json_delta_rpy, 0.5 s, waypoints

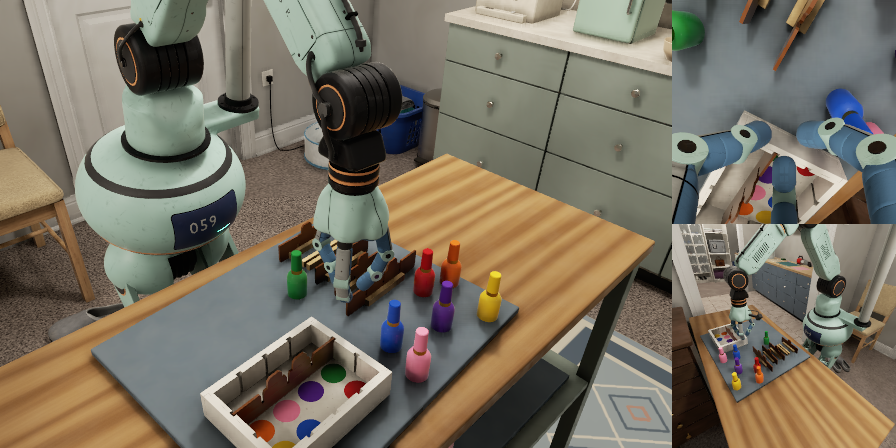R 492 -59 110, 0 -2 -100, 100 3 0, 22, tips 0 -19 146, 16 10 146, -16 10 147. Base. Camera 880 -487 586, -58 60 -55, 71 70 1

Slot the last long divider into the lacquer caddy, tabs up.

{"arm": {"position": {"x": -26.7, "y": 119.0, "z": -21.4}, "rotation": {"roll": 1.1, "pitch": 0.1, "yaw": 0.0}, "thumb": {"thumb_x": 0.0, "thumb_y": -0.1, "thumb_z": 0.0}, "index": {"index_x": 0.1, "index_y": 0.2, "index_z": 0.0}, "middle": {"middle_x": 0.2, "middle_y": 0.1, "middle_z": -0.9}}, "base": {"forward": -0.7, "left": -0.4, "turn_left": 0.0}}
